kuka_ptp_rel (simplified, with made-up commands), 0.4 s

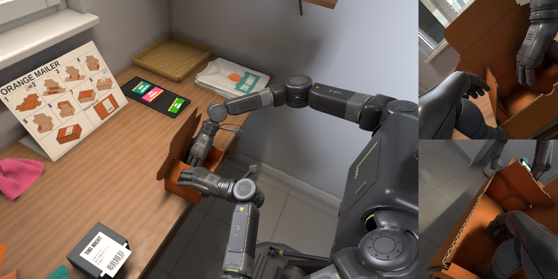R joints 73 23 -92 63 112 -51 -68, 534 -43 18, 9 1 -100, -5 100 1, 63, tips 14 8 124, 21 86 125, 4 86 125, -12 86 122, -26 83 111. L joints 43 37 -68 121 -3 -77 71, 478 96 98, 41 -3 -91, -91 7 -41, 72, tips 15 -4 124, 21 -91 126, 4 -90 125, -12 -90 121, -28 -92 108. Torso joints 346. Base. Camera 272 552 856, 25 -64 -73, -88 -47 10

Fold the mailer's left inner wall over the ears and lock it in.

R: GRIP(61.3)
R: SET_little({little_x 0.4, little_y -0.7, little_z 0.6})
L: PTP_REL {A1 -0.71, A2 -6.33, A3 -5.70, A4 -4.58, A5 -12.52, A6 -7.92, A7 -2.94}
L: GRIP(71.4)
